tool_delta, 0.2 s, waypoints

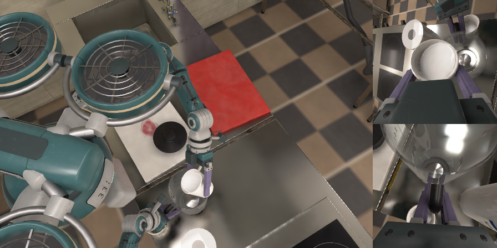R -130 1086 220, 40 84 36, 67 0 -74, 18. L -37 935 260, -7 79 -61, -62 44 65, 70. Camera 1204, -7 89 46, 100 8 0

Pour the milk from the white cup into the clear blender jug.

R500500500500500500482 L501498501510495516490
